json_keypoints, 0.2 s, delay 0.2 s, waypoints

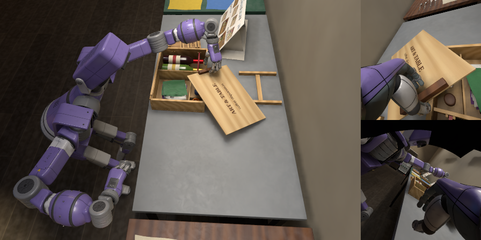R 304 -374 181, 4 47 -88, 8 88 47, 30, tips 15 24 124, 21 69 126, 4 69 125, -13 69 122. L 638 302 145, -25 4 -97, -55 81 18, 42, tips 15 -19 125, 21 -75 126, 4 -76 125, -12 -76 122. Base. Camera 627 -769 1202, -9 56 -83, 99 9 -4
{"right": {"points": [299.2, -429.8, 286.9, 302.2, -395.7, 169.2, 306.0, -351.8, 192.6], "thumb": [14.7, 24.3, 124.0], "index": [21.1, 69.5, 125.6], "middle": [3.6, 69.0, 125.3], "ring": [-12.5, 69.4, 122.0]}, "left": {"points": [667.2, 297.0, 260.8, 620.4, 327.2, 150.1, 654.7, 276.7, 139.2], "thumb": [14.9, -18.6, 124.7], "index": [20.8, -75.2, 125.6], "middle": [3.8, -76.0, 125.3], "ring": [-12.4, -76.1, 121.6]}, "base": [0.0, 0.0, 0.000]}

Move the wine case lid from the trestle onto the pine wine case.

{"right": {"points": [298.8, -429.9, 287.0, 301.9, -395.6, 169.4, 306.2, -352.2, 192.6], "thumb": [14.8, 24.0, 124.0], "index": [21.0, 69.7, 125.5], "middle": [3.6, 69.1, 125.3], "ring": [-12.5, 69.0, 122.0]}, "left": {"points": [668.4, 296.1, 250.9, 624.2, 322.8, 139.4, 653.5, 279.6, 130.0], "thumb": [15.0, -19.9, 124.1], "index": [20.8, -72.3, 125.6], "middle": [3.8, -74.1, 124.5], "ring": [-12.4, -75.0, 121.6]}, "base": [-0.1, -0.2, 0.000]}
